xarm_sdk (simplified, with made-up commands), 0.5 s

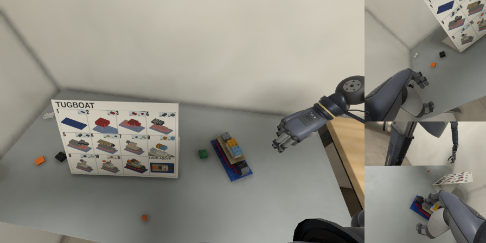R 349 -387 175, 1 0 -100, -19 98 0, 43, tips 15 18 125, 24 75 125, 6 76 126, -10 40 66, -21 39 59. L 327 613 124, 1 0 -100, -98 19 -1, 42, tips 15 -18 124, 24 -75 125, 6 -75 125, -10 -40 66, -21 -39 60. Base. Camera 115 -10 667, 61 -8 -79, -13 -99 0
right.set_servo_cartesian([349.3, -387.4, 175.3, 180.0, 0.5, -168.8])
right.set_gripper_position(379)
right.move_thumb(14.8, 18.0, 124.7)
right.move_index(23.7, 75.4, 125.0)
right.move_middle(5.9, 76.2, 125.6)
right.move_ring(-9.5, 40.0, 65.7)
right.move_little(-21.0, 39.0, 59.4)
left.set_servo_cartesian([326.6, 612.7, 124.3, -179.5, 0.1, -100.9])
left.set_gripper_position(374)
left.move_thumb(15.1, -18.0, 124.2)
left.move_index(24.1, -75.1, 124.8)
left.move_middle(6.1, -75.4, 124.9)
left.move_ring(-10.1, -40.3, 66.0)
left.move_little(-21.1, -39.2, 59.6)
base.move(0.0, 0.0, 0.0)

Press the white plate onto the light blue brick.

right.set_servo_cartesian([354.7, -387.3, 172.8, 179.9, 0.1, -168.8])
right.set_gripper_position(381)
right.move_ring(-9.6, 39.4, 65.7)
right.move_little(-20.8, 39.0, 59.4)
left.set_servo_cartesian([331.5, 612.8, 122.4, -179.9, 0.0, -100.9])
left.move_thumb(15.1, -17.6, 124.3)
left.move_index(24.0, -74.5, 124.8)
left.move_middle(6.0, -75.6, 124.8)
left.move_ring(-10.1, -40.3, 65.9)
left.move_little(-21.6, -39.3, 59.0)
base.move(108.9, -0.1, -0.2)
